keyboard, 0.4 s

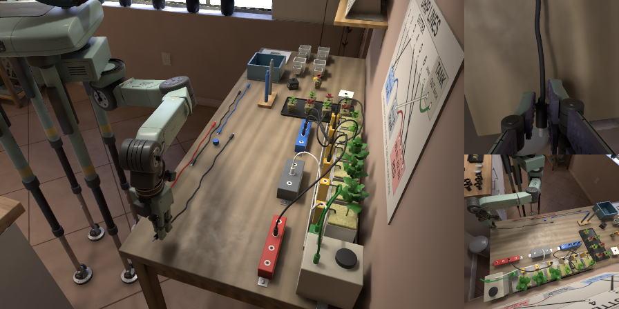R -191 665 524, 1 100 3, 89 0 -46, 12. Base. Camera 724, -1 63 78, 100 1 0

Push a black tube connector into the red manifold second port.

> d58 r29 s13 i19 e16 l15 x12
